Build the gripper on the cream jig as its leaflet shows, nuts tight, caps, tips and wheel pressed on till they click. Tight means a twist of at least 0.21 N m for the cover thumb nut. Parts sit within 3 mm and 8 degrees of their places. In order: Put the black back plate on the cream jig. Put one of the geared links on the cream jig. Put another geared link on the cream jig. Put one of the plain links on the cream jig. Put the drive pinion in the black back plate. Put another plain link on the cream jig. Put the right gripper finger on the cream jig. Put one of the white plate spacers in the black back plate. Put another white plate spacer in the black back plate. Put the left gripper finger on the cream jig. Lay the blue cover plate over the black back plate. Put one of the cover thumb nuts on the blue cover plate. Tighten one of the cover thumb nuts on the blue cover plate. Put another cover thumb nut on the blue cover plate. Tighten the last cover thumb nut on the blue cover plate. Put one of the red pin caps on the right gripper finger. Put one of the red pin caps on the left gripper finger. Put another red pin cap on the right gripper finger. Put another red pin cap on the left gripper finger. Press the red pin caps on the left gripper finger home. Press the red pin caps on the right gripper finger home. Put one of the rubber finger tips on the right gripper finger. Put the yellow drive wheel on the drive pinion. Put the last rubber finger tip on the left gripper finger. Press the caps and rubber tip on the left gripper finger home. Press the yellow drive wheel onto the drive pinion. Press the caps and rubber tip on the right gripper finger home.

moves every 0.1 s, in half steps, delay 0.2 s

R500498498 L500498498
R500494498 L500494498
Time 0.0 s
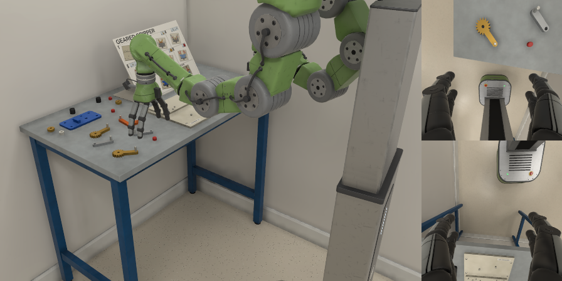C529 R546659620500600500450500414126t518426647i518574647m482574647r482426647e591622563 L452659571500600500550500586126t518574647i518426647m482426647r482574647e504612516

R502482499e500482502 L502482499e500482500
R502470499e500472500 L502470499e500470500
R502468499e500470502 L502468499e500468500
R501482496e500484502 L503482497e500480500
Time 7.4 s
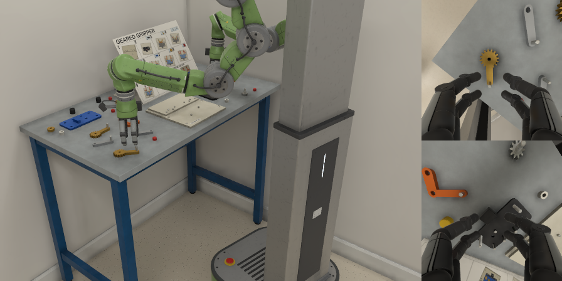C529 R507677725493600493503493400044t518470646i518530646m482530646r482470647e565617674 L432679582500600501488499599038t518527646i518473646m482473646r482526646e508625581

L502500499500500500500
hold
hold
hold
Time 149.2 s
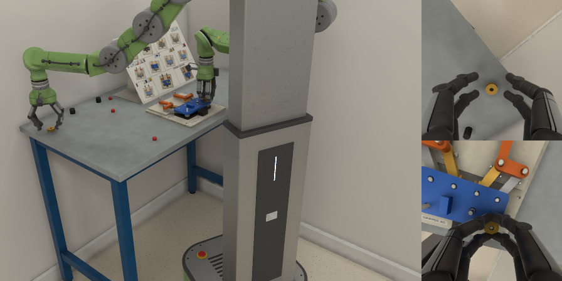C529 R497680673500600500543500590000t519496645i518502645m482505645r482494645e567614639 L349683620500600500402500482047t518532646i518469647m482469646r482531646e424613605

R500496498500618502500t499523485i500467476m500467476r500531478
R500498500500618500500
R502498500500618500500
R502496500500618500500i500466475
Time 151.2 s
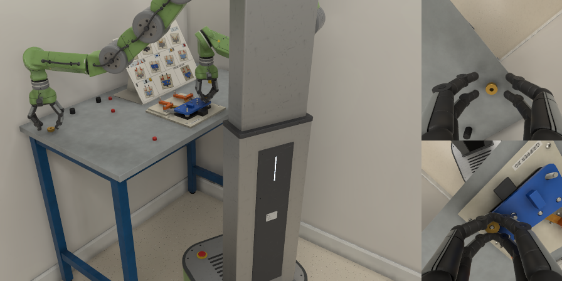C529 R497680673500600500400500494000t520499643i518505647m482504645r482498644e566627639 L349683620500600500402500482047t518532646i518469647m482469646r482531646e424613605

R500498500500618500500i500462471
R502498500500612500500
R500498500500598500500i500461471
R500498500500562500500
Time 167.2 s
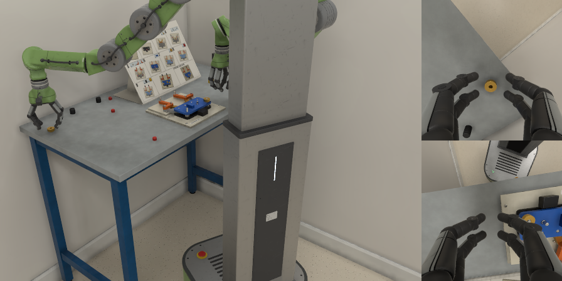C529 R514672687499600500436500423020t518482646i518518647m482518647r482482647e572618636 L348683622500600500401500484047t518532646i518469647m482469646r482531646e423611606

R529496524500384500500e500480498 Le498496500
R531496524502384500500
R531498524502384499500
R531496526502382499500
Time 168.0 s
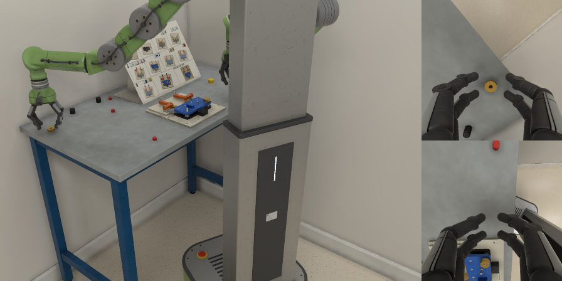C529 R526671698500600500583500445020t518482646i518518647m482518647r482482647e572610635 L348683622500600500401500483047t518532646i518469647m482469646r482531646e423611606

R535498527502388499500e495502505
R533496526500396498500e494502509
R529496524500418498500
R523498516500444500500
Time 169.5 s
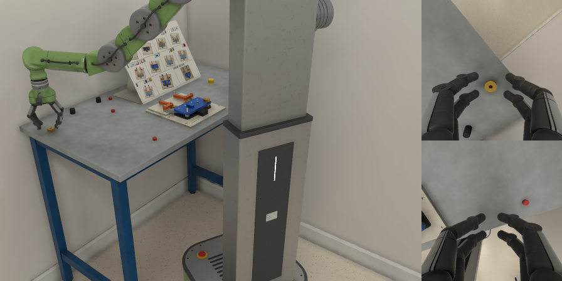C529 R536670707500600500584500554020t518482646i518518647m482518647r482482647e571609637 L348683622500600500401500483047t518532646i518469647m482469646r482531646e423612606

R502498500t500501500i500497499m500498499r500503499 L504514499500502502500t500495500i500506500m500505500r500495500
Rt500503499i500494498m500495498r500506498 L507530498t500489500i500511500m500511500r500489500
Rt500501500i500498500m500498500r500502500 L507534498t500488500i500512500m500511500r500488500
R502498499t500502499i500496499m500496499r500503499 L502522499t500498500i500503500m500503500r500497500
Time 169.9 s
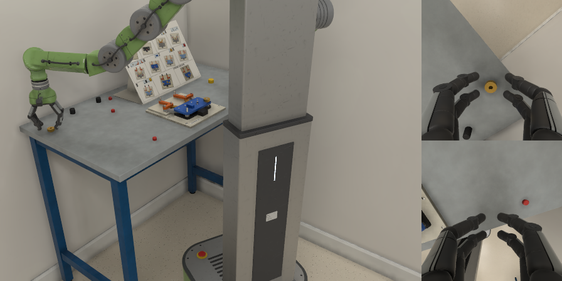C529 R536670707500600500584500554018t518483646i518517646m482517646r482483646e571609637 L348685622500600500401500484041t518529646i518472647m482471646r482529646e423612606

Rt500500501i500500501m500500501r500500501 L502510499t500497499i500506499m500505499r500495499
Ri500502501m500502501r500498501 L502502499t500497499i500506499m500505499r500495499
Rt500499501
Li500503499
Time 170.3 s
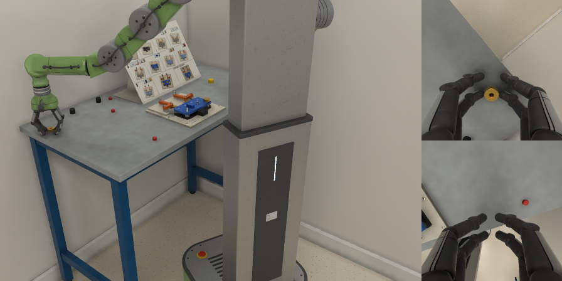C529 R536670707500600500584500554014t518484646i518514646m482514646r482486646e571609637 L349690622500600500401500484024t518521646i518481646m482479646r482521646e423612606

Lt500499500m500504499r500496499
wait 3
L502494499
L502492499
L502486499
L504476499
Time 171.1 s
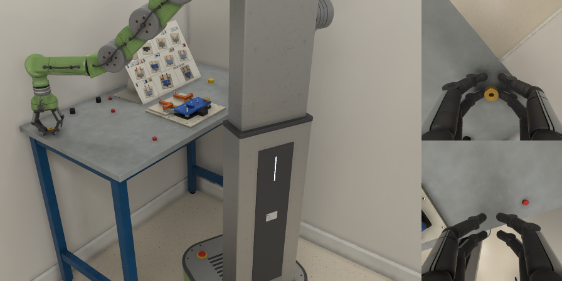C529 R536670707500600500584500554016t518484647i518516647m482516647r482484647e571609637 L349689622500600500401500484016t518518646i518485645m482480646r482520646e423612606

L504458499
L504442499
L502432499
L502434499
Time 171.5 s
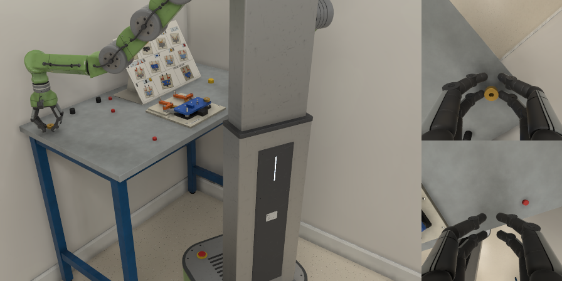C529 R536670707500600500584500554016t518484647i518516647m482516647r482484647e571609637 L349685622500600500401500484016t518518646i518485645m482480646r482520646e424613605

L502448500
L502466500
L504482499
hold
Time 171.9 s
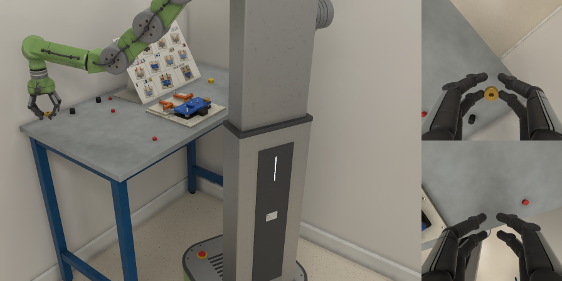C529 R536670707500600500584500554016t518484647i518516647m482516647r482484647e571609637 L349672622499600500401499484016t518518646i518485645m482480646r482520646e425613605

hold
hold
L520492511
L539486524
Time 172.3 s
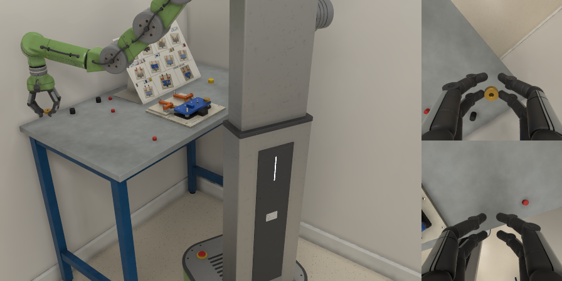C529 R536670707500600500584500554016t518484647i518516647m482516647r482484647e571609637 L349671622500600500401500484016t518518646i518485645m482480646r482520646e425613605

L570488544
L595490560
L613496570
L618498574
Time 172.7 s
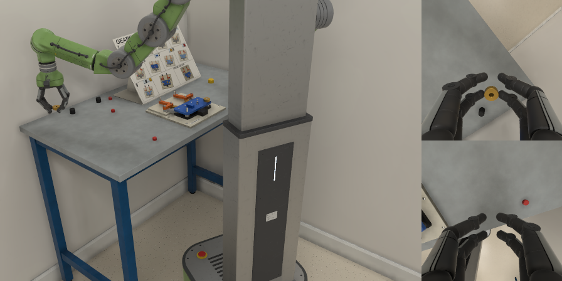C529 R536670707500600500584500554016t518484647i518516647m482516647r482484647e571609637 L358669628499600500401499484016t518518646i518485645m482480646r482520646e431618607

L620500572
L621500570
L624500567
L626500565
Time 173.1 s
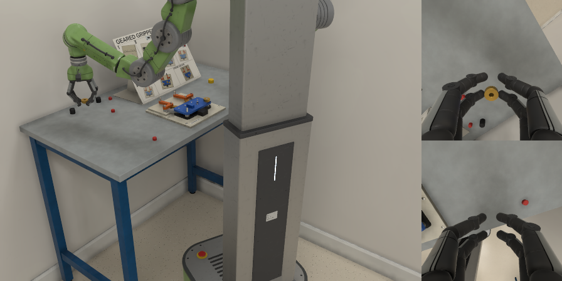C529 R536670707500600500584500554016t518484647i518516647m482516647r482484647e571609637 L382668642498600500401498484016t518518646i518485645m482480646r482520646e448627609

L627500563
L629500562
L630500556
L631500552
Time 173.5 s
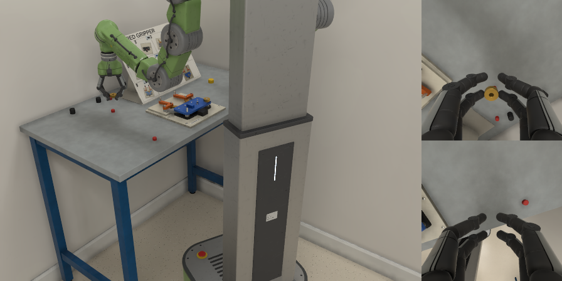C529 R536670707500600500584500554016t518484647i518516647m482516647r482484647e571609637 L408668655498600500401498484016t518518646i518485645m482480646r482520646e462631609

L632500548
L633500544
L637500539
L638500533501502496500
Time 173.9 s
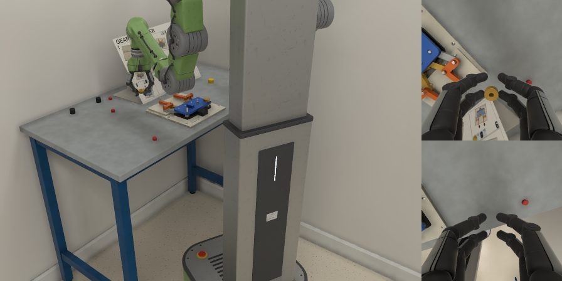C529 R536670707500600500584500554016t518484647i518516647m482516647r482484647e571609637 L435668666498600499401498484016t518518646i518485645m482480646r482520646e473633606

L638500527
L637500523
L634500516
L625502512
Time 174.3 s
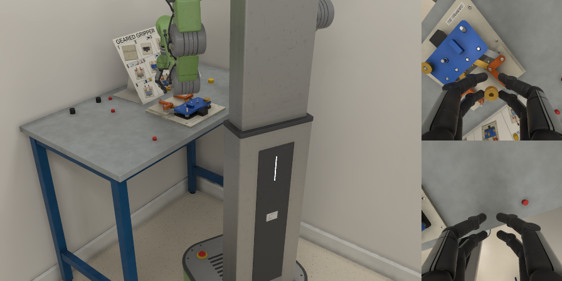C529 R536670707500600500584500554016t518484647i518516647m482516647r482484647e571609637 L462669672499600499401499485016t518518646i518485645m482480646r482520646e479634603

L598508505
L567512502
L535508500
L513502499
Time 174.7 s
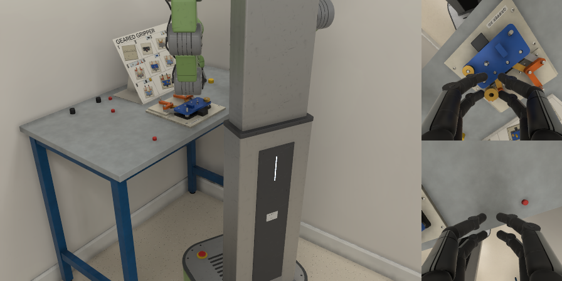C529 R536670707500600500584500554016t518484647i518516647m482516647r482484647e571609637 L485670674499600500401499485016t518518646i518485645m482480646r482520646e482634603

hold
hold
hold
hold
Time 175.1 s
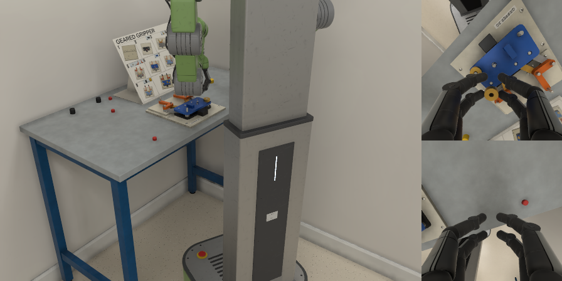C529 R536670707500600500584500554016t518484647i518516647m482516647r482484647e571609637 L488671674500600500401500485016t518518646i518485645m482480646r482520646e483635603

hold
L499500498
hold
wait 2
B497501505
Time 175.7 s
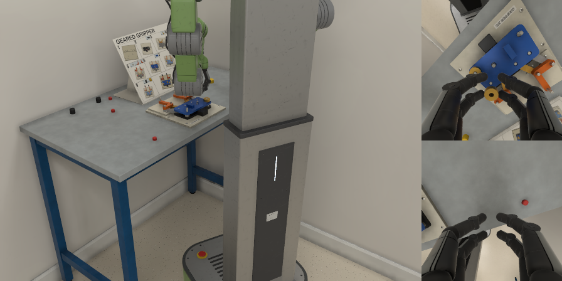C529 R536670707500600500584500554016t518484647i518516647m482516647r482484647e571609637 L488671674500600500401500485016t518518646i518485645m482480646r482520646e483635602

B489503519
B478505537
B469506552
B465506559
B466506556
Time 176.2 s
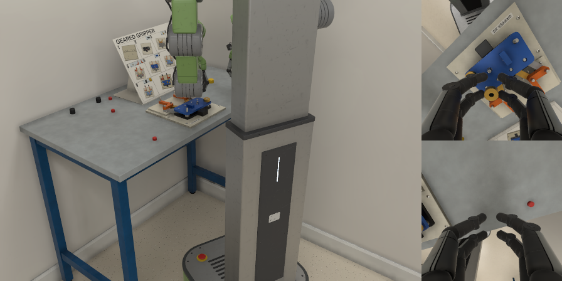C529 R532671704500600500581500558016t518484647i518516647m482517647r482484647e570609635 L485671669500600499402500480016t518518646i518485645m482480646r482520646e484635595

B473505545
B484503526
R499506512
hold
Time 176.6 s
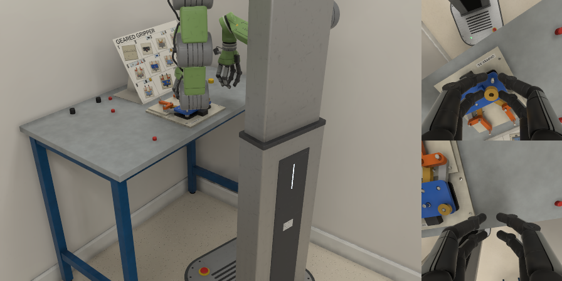C529 R520669686500600501571499570016t518484647i518516647m482517647r482484647e568609627 L479670644500600501406500465016t518518646i518485645m482480646r482520646e489635575

hold
hold
hold
hold
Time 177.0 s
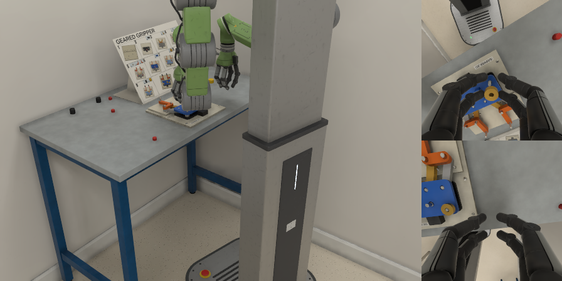C529 R519670687500600500570500571016t518484647i518516647m482517647r482484647e567609626 L478671645500600500407500464016t518518646i518485645m482480646r482520646e489635573

hold
hold
hold
hold
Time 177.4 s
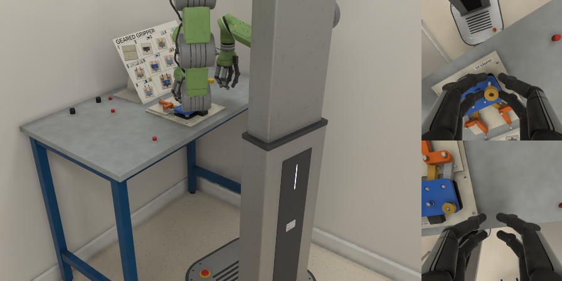C529 R519670686500600501570500571016t518484647i518516647m482517647r482484647e568609626 L479670643500600500407500464016t518518646i518485645m482480646r482520646e489635573

L503514505
L508526508
L507520506
L504506501
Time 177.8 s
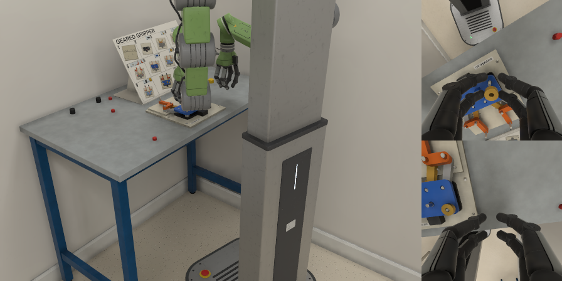C529 R519670687500600500570500571016t518484647i518516647m482517647r482484647e567609626 L479672645500600500407500464016t518518646i518485645m482480646r482520646e489635573

hold
hold
L499500494
L500502490502502500500
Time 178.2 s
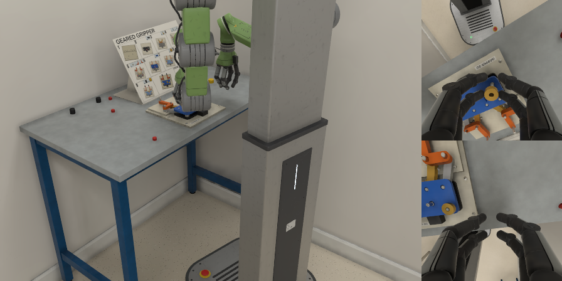C529 R519670686500600500570500571016t518484647i518516647m482517647r482484647e567609626 L480674646500600500407500464016t518518646i518485645m482480646r482520646e489636573

L500502490
L501504494
L500506498
L500508500
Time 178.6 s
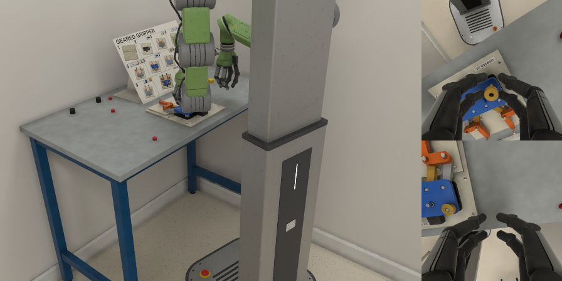C529 R519670686500600500570500571016t518484647i518516647m482517647r482484647e567609626 L479675645500600500406500465016t518518646i518485645m482480646r482520646e490636572

L500508498
L500508498
L500510498
L500512498
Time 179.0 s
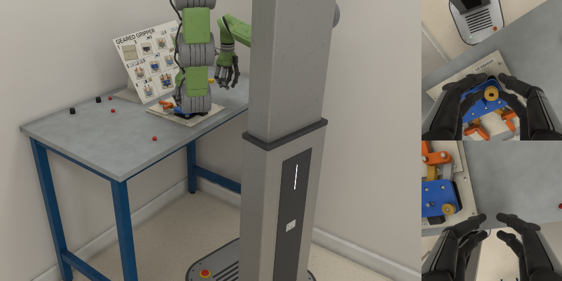C529 R519670686500600500570500571016t518484647i518516647m482517647r482484647e567609626 L479677645500600500406500465016t518518646i518485645m482480646r482520646e490636571

L500508498
hold
hold
L495496497500538500500t500497499i500503499m500508498r500493498
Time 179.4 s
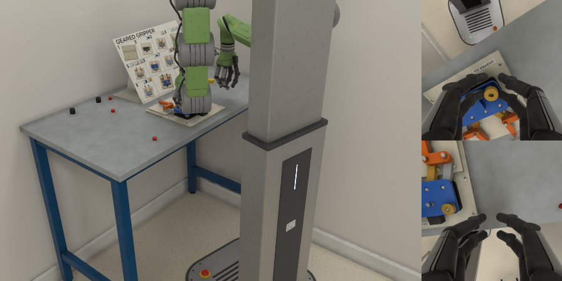C529 R519670686500600500570500571016t518484647i518516647m482517647r482484647e567609626 L479679645500600500406500465016t518518646i518485645m482480646r482520646e490636571

L489494495500578500500t500489495i500515493m500520492r500481492
L484494496500604500500t500480491i500527486m500533484r500468484
L484496500501610502500t500480489i500528483m500538479r500463479
L485496503501614502500t500489494i500516491m500534482r500467482
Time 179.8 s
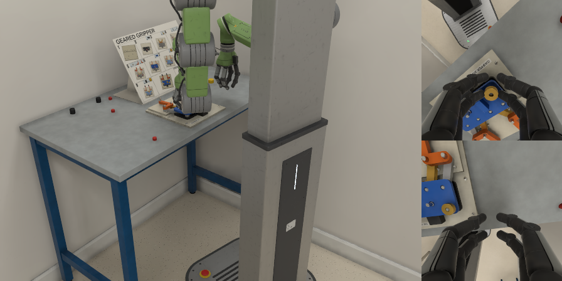C529 R519670686500600500570500571016t518484647i518516647m482517647r482484647e567609626 L478679644500600500400500490007t518513644i518490643m482480646r482519646e490636571

L486496507501616502500t500496498i500507497m500525489r500476489
L487496509500616500500t500503501i500497501m500516494r500485494
L491496512500616500500t500509503i500488504m500506498r500495498
L493496513502616500500t500510503i500486505m500503499r500498499
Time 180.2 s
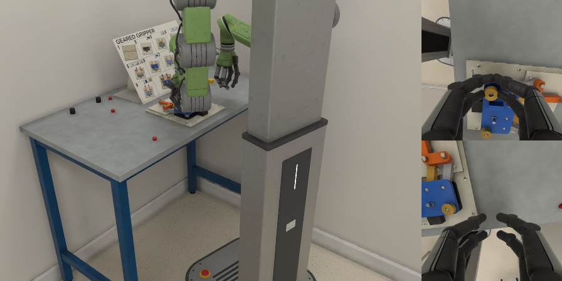C529 R519670686500600500570500571016t518484647i518516647m482517647r482484647e567609626 L475679645500600500424500565000t518508642i518497640m482481646r482518646e489635572

L497496514502614500500t500503501i500495502m500510497r500491497
L501496515500608500500t500488495i500516493m500525489r500475489
L503498513500596500500t500477488i500530482m500537479r500463479
L502498507502560500500t500481490i500526484m500537479r500463479
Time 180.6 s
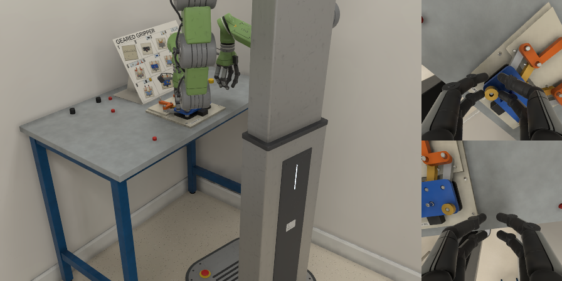C529 R519670686500600500570500571016t518484647i518516647m482517647r482484647e567609626 L473678649500600500496500600015t518517645i518486644m482480646r482520646e488634575

L502496500502524500500t500490494i500515491m500533482r500466482
L500496498t500497499i500506498m500524489r500475489
Lt500504501i500496502m500515494r500484494
Lt500510503i500487505m500505498r500494498
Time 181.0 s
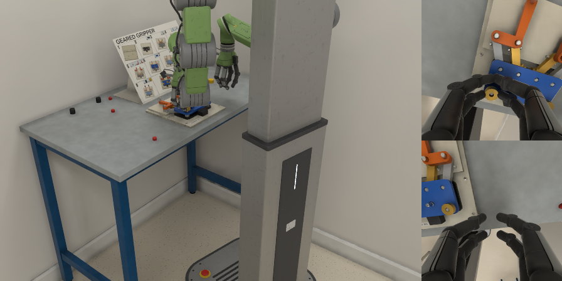C529 R519670686500600500570500571016t518484647i518516647m482517647r482484647e567609626 L474679651500600500540500592000t518508641i518498639m482482646r482519646e488633577

Lt500510503i500486505m500503499r500496499
L500496498t500510504i500486505m500500499r500500499
Lt500510502i500487503m500495500r500504500
Lt500508502i500489502m500494501r500506501
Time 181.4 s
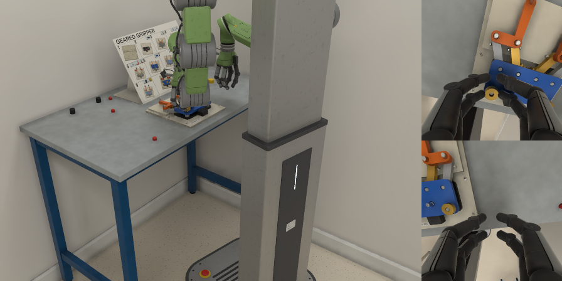C529 R519670686500600500570500571016t518484647i518516647m482517647r482484647e567609626 L474678651500600500540500592013t518517644i518487644m482480646r482520646e488633577

Lm500494501r500506501
Lt500502500
L500498498m500499500
L500496498r500504500
